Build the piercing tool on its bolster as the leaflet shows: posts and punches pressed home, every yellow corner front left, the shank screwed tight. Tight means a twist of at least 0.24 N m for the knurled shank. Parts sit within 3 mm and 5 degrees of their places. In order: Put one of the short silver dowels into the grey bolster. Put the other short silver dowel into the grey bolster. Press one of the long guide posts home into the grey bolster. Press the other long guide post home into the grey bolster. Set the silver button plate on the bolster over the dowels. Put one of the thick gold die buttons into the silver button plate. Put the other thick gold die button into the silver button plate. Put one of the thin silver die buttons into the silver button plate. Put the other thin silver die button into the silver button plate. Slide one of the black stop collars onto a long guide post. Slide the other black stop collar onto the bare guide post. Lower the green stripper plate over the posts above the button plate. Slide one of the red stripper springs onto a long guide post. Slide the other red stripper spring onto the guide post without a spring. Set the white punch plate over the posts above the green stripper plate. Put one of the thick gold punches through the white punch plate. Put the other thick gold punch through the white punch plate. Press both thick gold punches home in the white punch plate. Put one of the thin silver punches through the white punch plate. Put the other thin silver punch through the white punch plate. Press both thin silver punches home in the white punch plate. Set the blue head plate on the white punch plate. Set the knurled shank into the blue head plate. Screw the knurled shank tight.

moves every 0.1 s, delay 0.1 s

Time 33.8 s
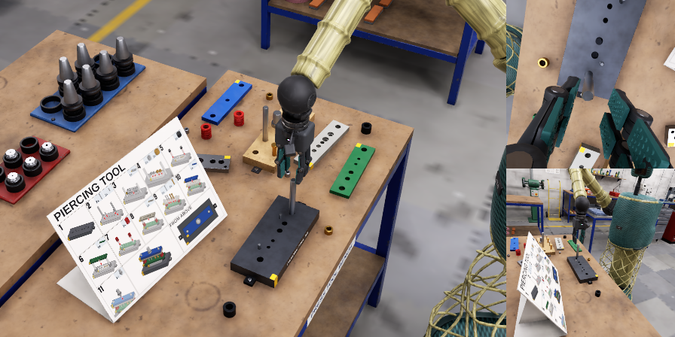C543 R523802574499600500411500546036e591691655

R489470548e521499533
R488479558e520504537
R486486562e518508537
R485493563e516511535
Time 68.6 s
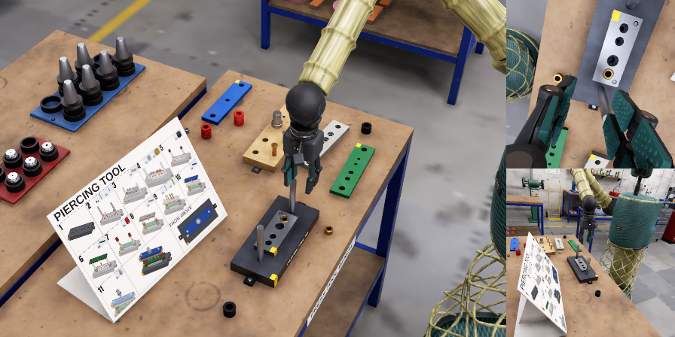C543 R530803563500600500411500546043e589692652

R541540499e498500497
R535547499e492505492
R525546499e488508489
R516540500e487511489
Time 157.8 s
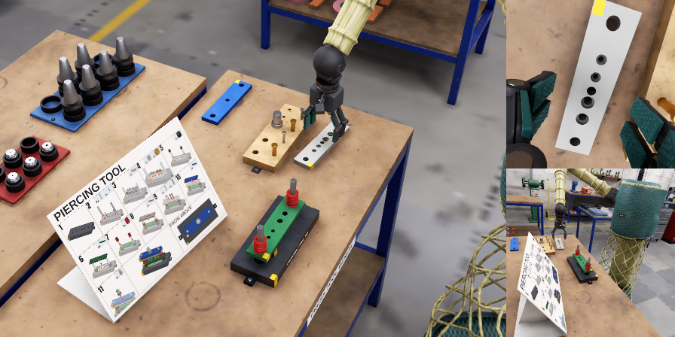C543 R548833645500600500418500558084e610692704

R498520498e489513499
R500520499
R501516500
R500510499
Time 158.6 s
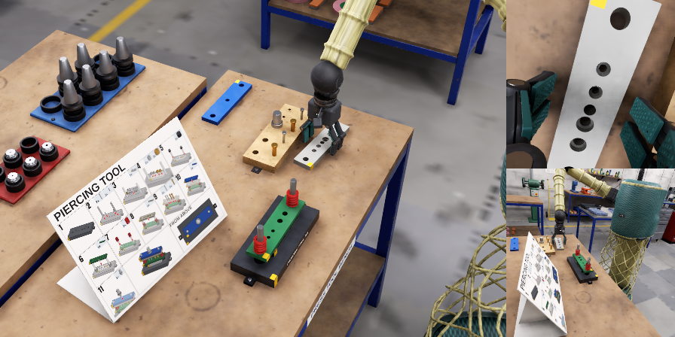C543 R548844645500600500418500558084e604698702

R501500499500500500460
R500500499500500500460
R500500500500500500460
R500499500500500500460
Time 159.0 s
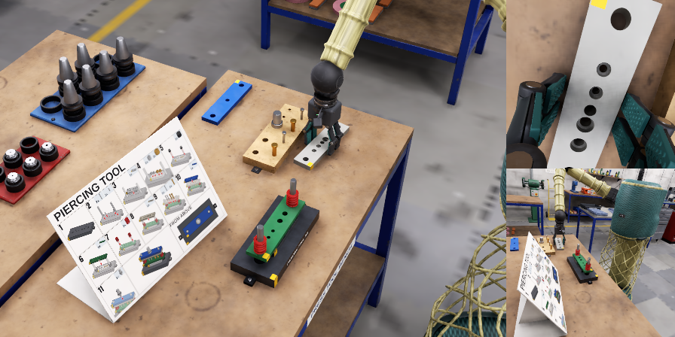C543 R548844645500600500418500558056e604698702

R500500500500500500490
R500500500500500500490
R500499500500500500490
R500494500
R499486499
R498471494e512486503
R496457487e514480501
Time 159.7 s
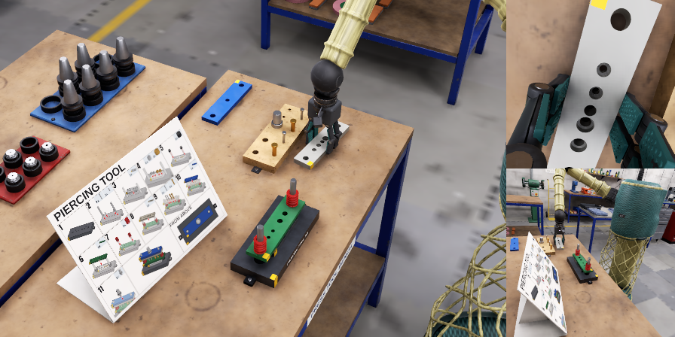C543 R548842645500600500418500558056e606695703

R492445476500499500500e510475493
R488444466500498500500e502474485
R483449457e493477478
R481456451500498500500
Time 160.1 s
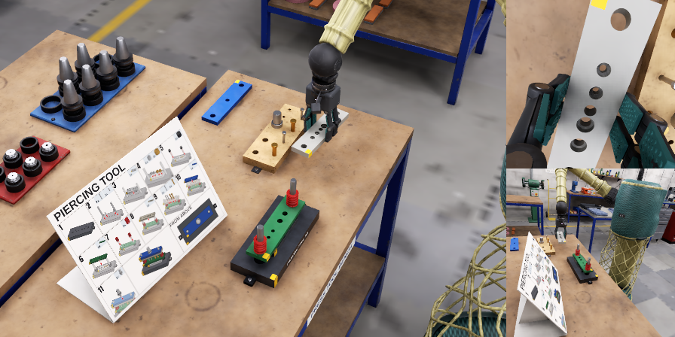C543 R545824636500600500418500557056e608687700

R480462447499497500500
R480466445499497501500e478486465
R479470443500498501500e475489463
R479474443500498501500e474491460
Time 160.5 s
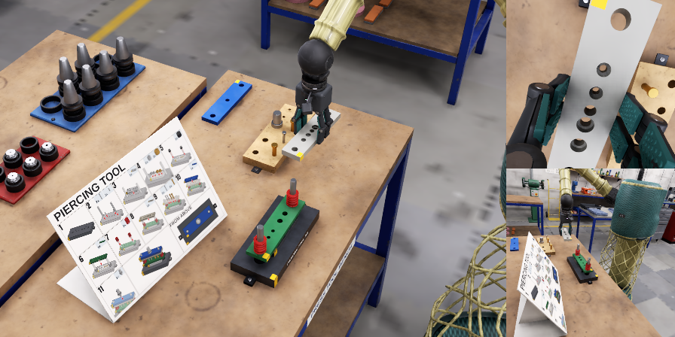C543 R535807611501600500416501554056e597678682

R478478442499497501500e474494459
R478481441499497501500e474497457
R478483440500497501500e474499455
R479486441
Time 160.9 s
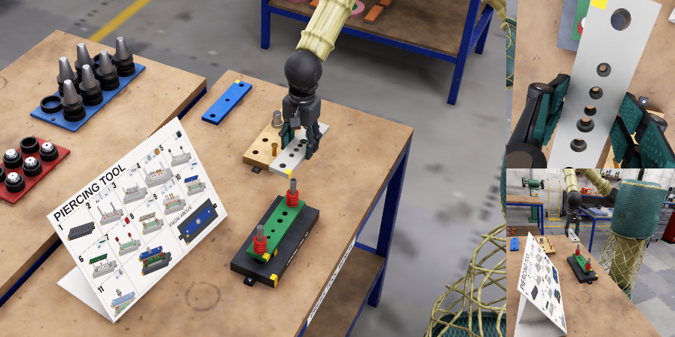C543 R527800590500600500414500551056e588677668

R479490443499498500500
R480494446499497501500e477509458
R483500453
R486504462499499501500
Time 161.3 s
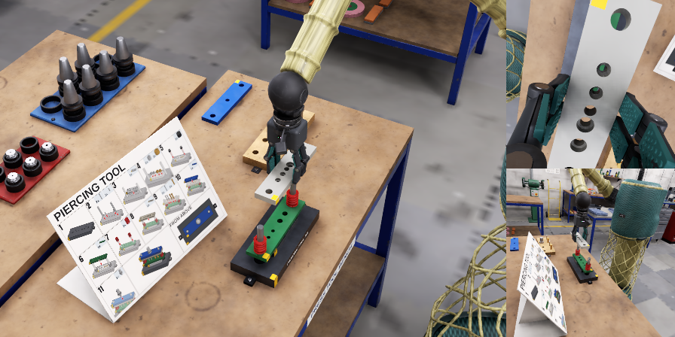C543 R518798565501600500412500548056e577679648

R491509474499499500500
R495512485500499500500
R498510494
R499505499e496506499
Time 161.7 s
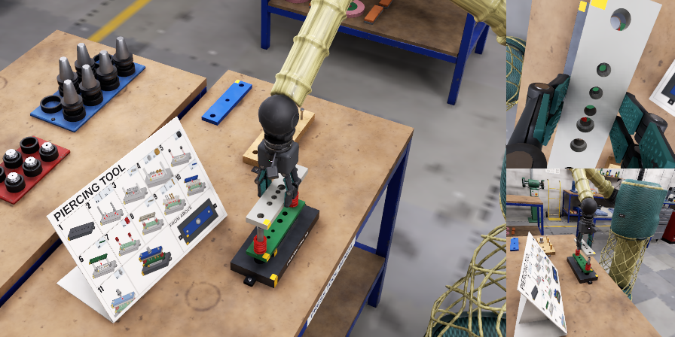C543 R513804552501600500412501547056e571684636

hold
hold
hold
R501495500
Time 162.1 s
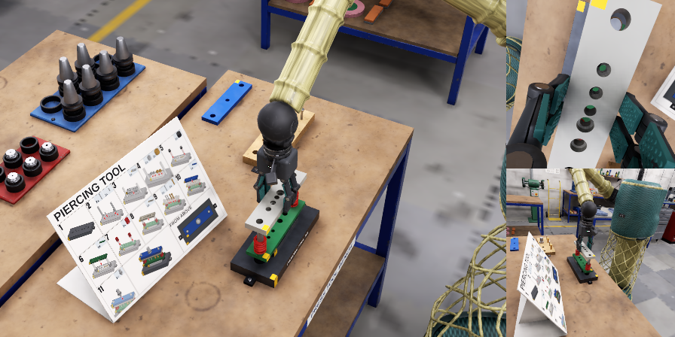C543 R513806552501600500412501547056e570686636

hold
hold
R501495501
R502495501
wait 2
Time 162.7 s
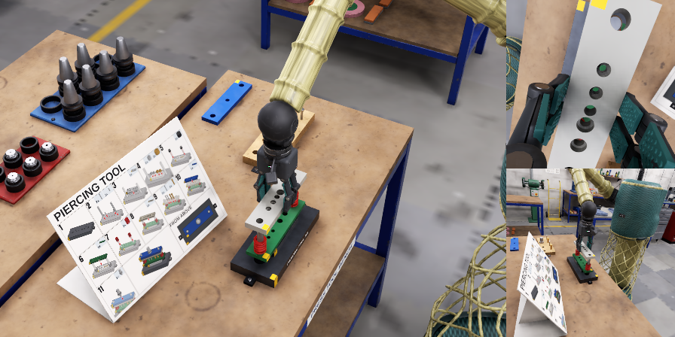C543 R513806552500600500412500547056e570685637

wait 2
R501496499
R501497499
R500498499
R500499500
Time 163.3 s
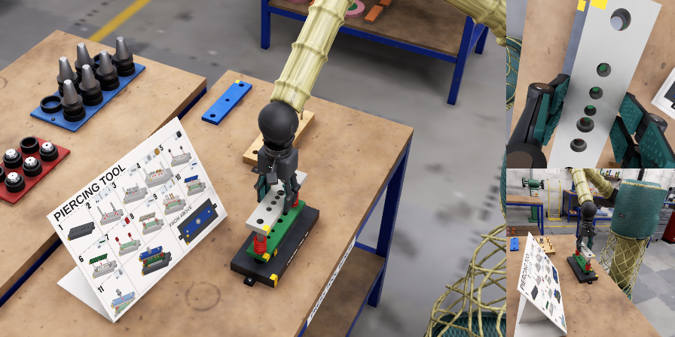C543 R513807552500600500412501547056e570686637

R501500500
R501501500
R500502500
R500501500
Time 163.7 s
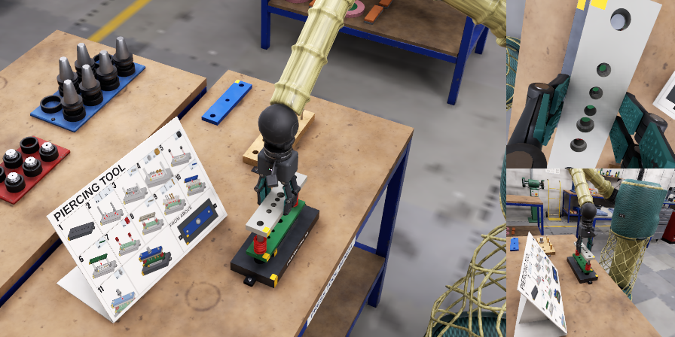C543 R513809552501600500411501547056e569686636

R500500500
R500500499500500501500
R500501499
R500501499
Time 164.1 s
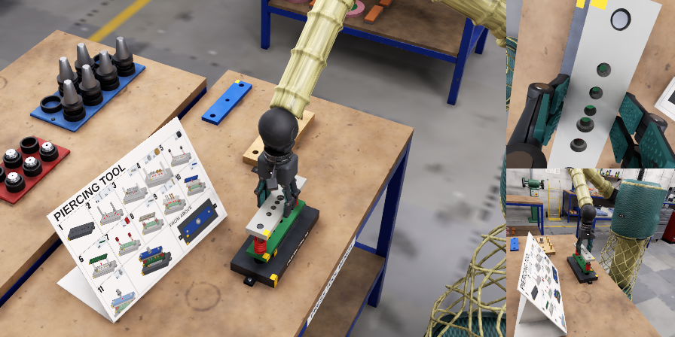C543 R513811552500600500411500546056e569688635

R500501500
R500501500
R500501499
R500501499
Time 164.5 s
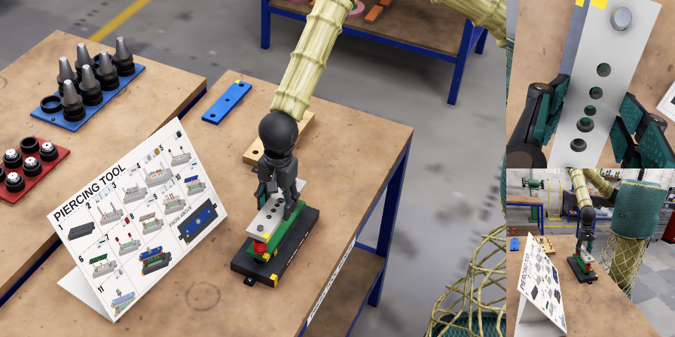C543 R513814552500600500411500546056e568688635

R500501500
R500501500
R500501500
R500501500e498505500
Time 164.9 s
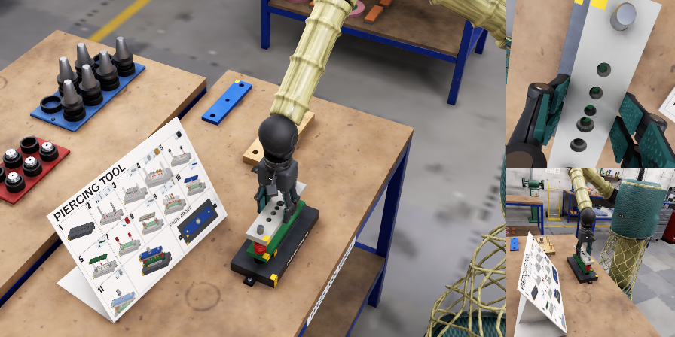C543 R513816552500600500411500546056e567690634

R500501499
R500500500
R500499500
hold
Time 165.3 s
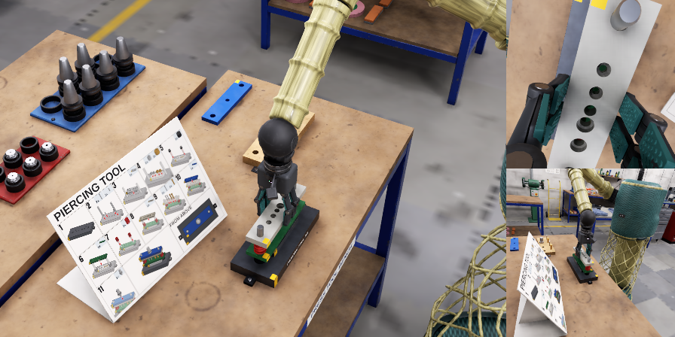C543 R513818552500600500411500546056e567691634

hold
R500501500500500500513
R500499500
hold
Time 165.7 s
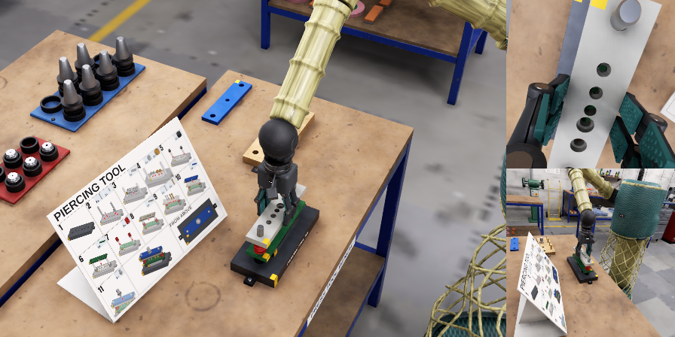C543 R513818552500600500411500546067e567691634

R501499500
R501494500
R501486501
R501477506
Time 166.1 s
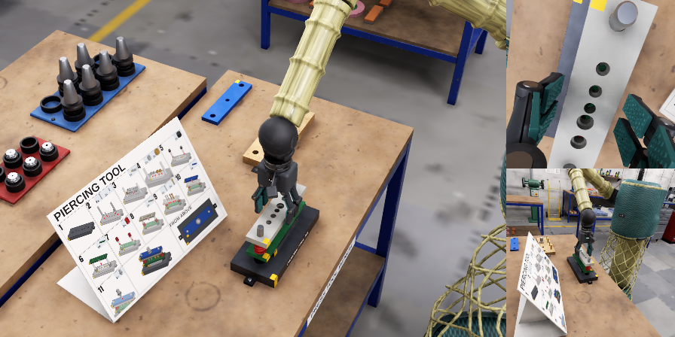C543 R513816552500600500411500546069e567690634

R501471514e511486518
R501473530e515487531
R500480547e518489541
R500490559e520494547
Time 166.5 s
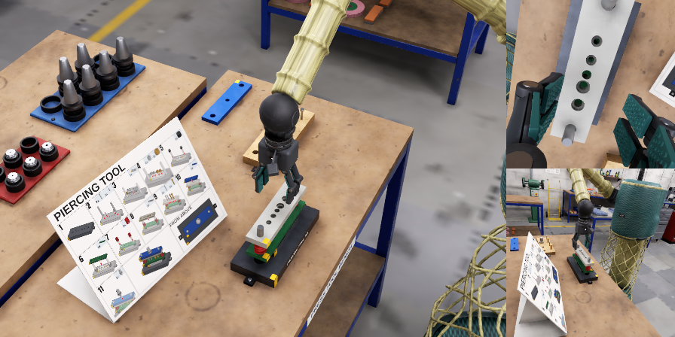C543 R513805562500600500411500546069e572684642

R500498564e520499548
R501506565e520504547
R501510565e520506545
R501514564e519509542
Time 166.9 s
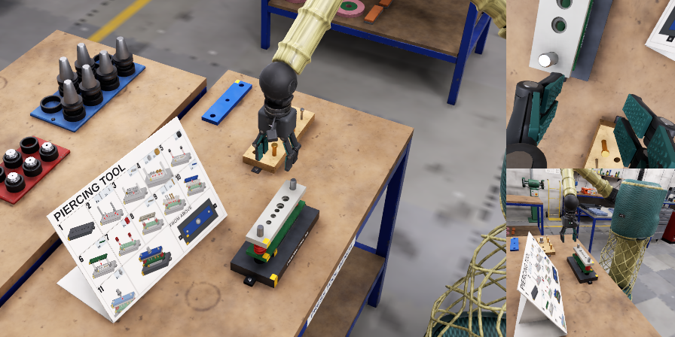C543 R513806593500600500411500546069e583685667

R501517563e518512540
R501521559e515515535
R500525555e513516530
R500527546e509517524
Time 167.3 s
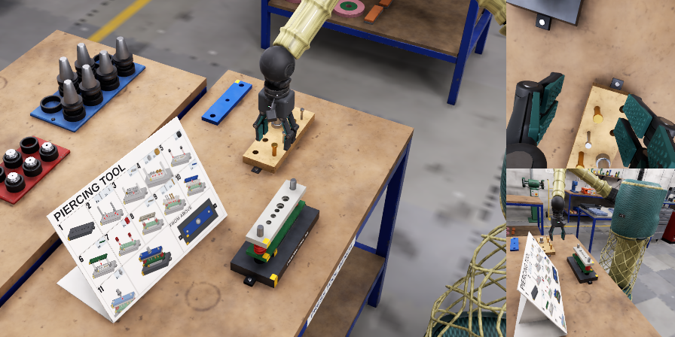C543 R513813616500600500411500546069e588689680

R501528536
R501527520
R500524505
R500518498
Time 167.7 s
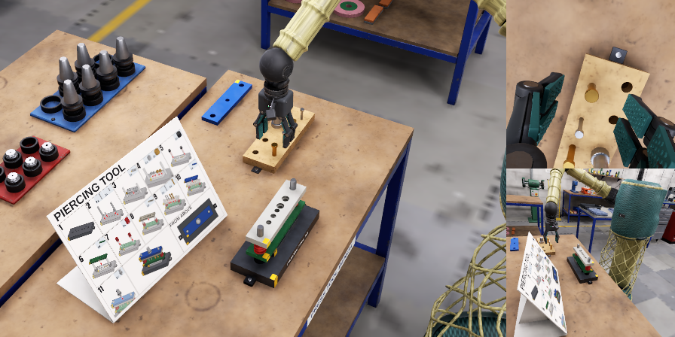C543 R513827629500600500411500546069e590697688

R500511498
hold
hold
hold
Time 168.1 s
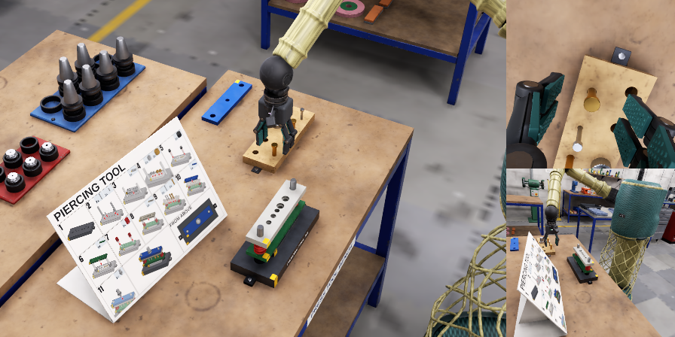C543 R514829629500600500411500546069e588698687

R500500499
hold
hold
hold
R499500499
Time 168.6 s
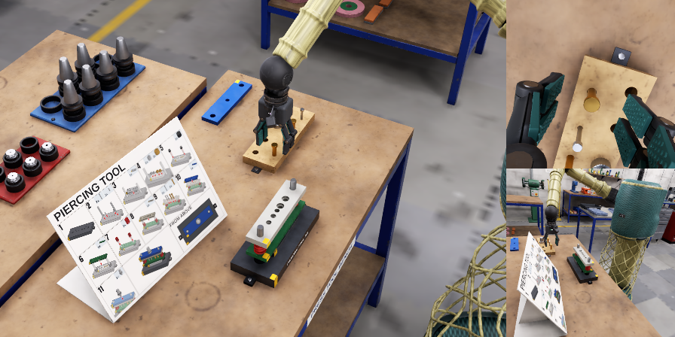C543 R513830629500600500411500546069e588699687

hold
hold
hold
R501500499500500500460
R500500499500500500460
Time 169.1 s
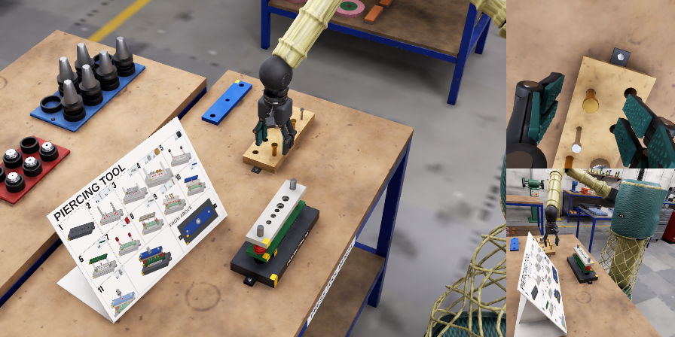C543 R513830629500600500411500546069e588699687

R500499499500500500460
R500499500500500500460
R500499500500500500473
R500500500
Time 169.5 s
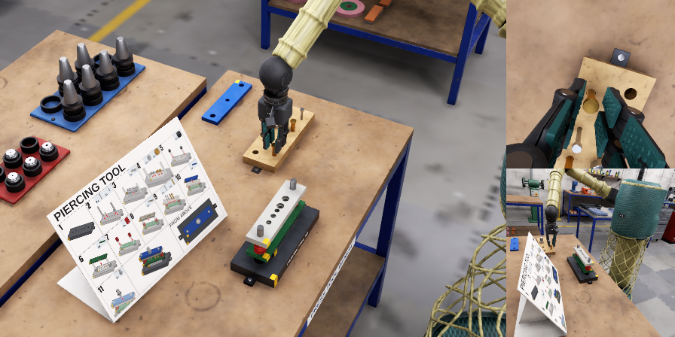C543 R513830629500600500411500546014e588699687

hold
hold
R500497499
R500491499e504498504
R500481499
